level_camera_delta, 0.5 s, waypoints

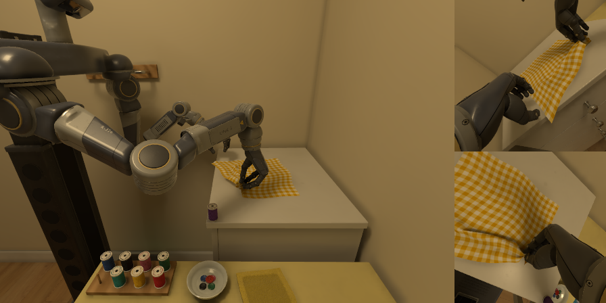R 53 377 634, -50 86 7, 86 50 -3, 0, tips 12 37 125, 21 49 125, 3 49 126, -12 47 121, -28 49 109. L -42 354 867, 24 97 -6, -95 25 19, 38, tips 15 -20 125, 21 -73 125, 4 -73 126, -12 -74 122, -28 -76 109. Camera 516, -1 39 92, 100 2 0

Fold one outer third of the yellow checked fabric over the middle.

R500500499500500500501t505517494i499490497m501494497r500500500l500500500 L476512498497503481501t500500500i500500500m500500500r500499500l500500500
